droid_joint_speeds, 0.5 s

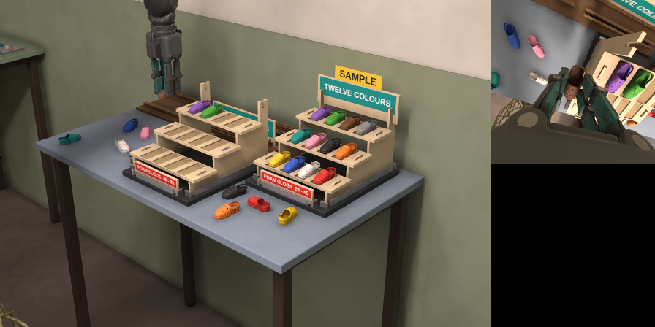R joints 147 3 14 109 -16 -39 12, 700 -123 180, 1 0 -100, 17 -98 0, 26. Torso joints 615. Base. Camera -283 -1617 793, 58 69 -43, 76 -65 -2

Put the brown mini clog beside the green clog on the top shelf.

[0.02, 0.24, -0.24, -0.13, -0.06, -0.13, -0.19, 0.79, 0.000, 0.000, 0.000, 0.000]
